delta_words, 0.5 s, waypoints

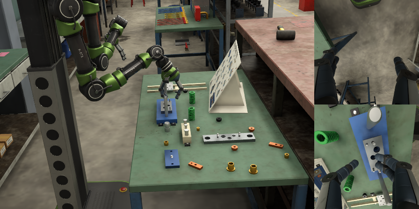R 25 723 1679, -1 100 1, -98 -1 18, 38, tips 0 -28 145, 12 27 146, -12 27 147. L -325 675 2263, -1 100 5, -94 -2 33, 126, tips 0 75 145, 12 -74 147, -12 -74 147. Base. Camera 822, -3 41 91, 100 6 0

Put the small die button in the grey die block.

R right 71 up 26 near 101 tipnear 1 cw 35 close 13t500509498i500492499m500492499 L right 0 B500500500
